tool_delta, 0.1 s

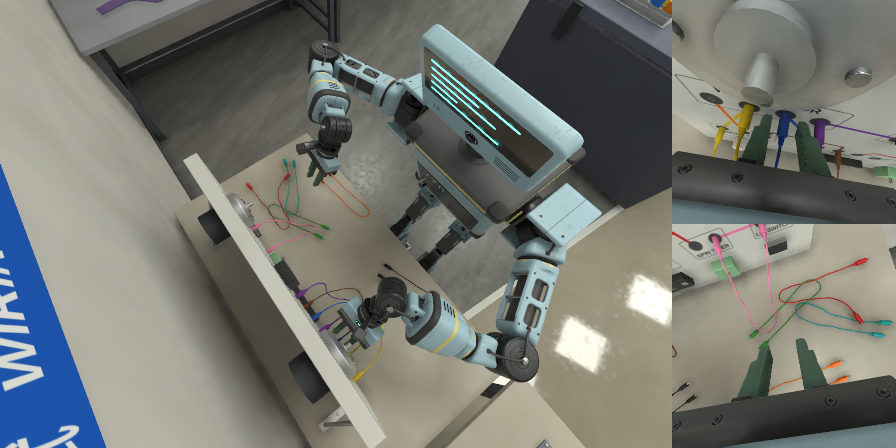R -82 881 518, -37 91 -21, -52 -1 85, 30. L -4 850 14, -60 66 -45, -60 0 80, 30. Base. Camera 1133, -1 93 37, 100 1 0

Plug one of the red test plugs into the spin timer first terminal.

R500500500 L494496468500499500500 B500500500
